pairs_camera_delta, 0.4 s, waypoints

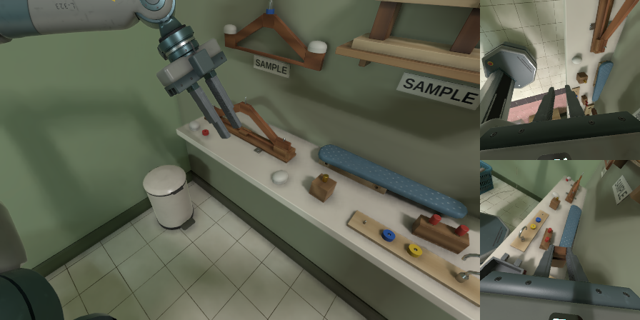R 587 89 403, -53 15 83, 49 -75 45, 31. L -23 -71 494, 48 76 44, 63 -65 43, 28. Base. Camera 1323, 0 -76 -65

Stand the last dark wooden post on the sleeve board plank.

R: position x=+72 y=+31 z=+2 rotation rx=-10.7 ry=+3.8 rz=+15.3 grip=-30 | L: position x=-1 y=+0 z=+0 rotation rx=-0.1 ry=+0.1 rz=+0.0 | base forward=+0 left=+0 turn_left=+0.0
